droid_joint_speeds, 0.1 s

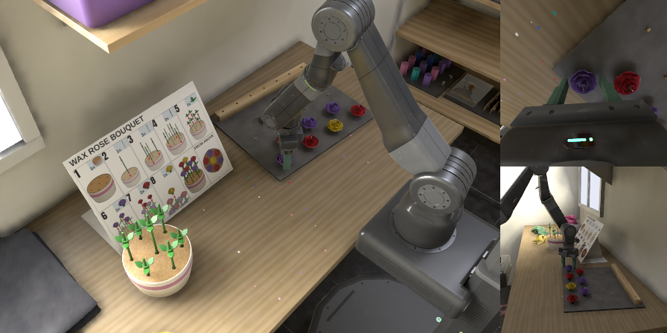R joints -11 50 99 0 31 -38, 504 20 861, 0 0 -100, 76 -65 0, 60. Torso joints 525. Base. Camera -121 824 1988, 45 -47 -76, -72 -69 0

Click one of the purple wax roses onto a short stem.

[0.00, 0.00, 0.00, 0.00, 0.00, 0.00, 0.63, 0.000, 0.000, 0.000, 0.00]
